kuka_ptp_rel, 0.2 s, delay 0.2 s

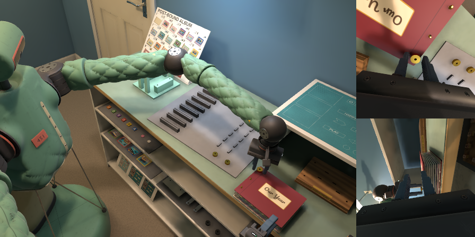R joints 102 41 -123 81 -117 -31 121, 1029 -173 880, 58 81 1, 9 -5 -99, 26. L joints 102 16 -102 61 -77 87 -63, 990 41 878, 0 0 -100, -96 28 0, 31. Torso joints 461. Base. Camera 822 -704 1758, -14 73 -67, 98 20 1

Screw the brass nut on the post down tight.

L: PTP_REL {A1 0.71, A2 -0.17, A3 -1.36, A4 0.14, A5 0.85, A6 -0.79, A7 22.38}
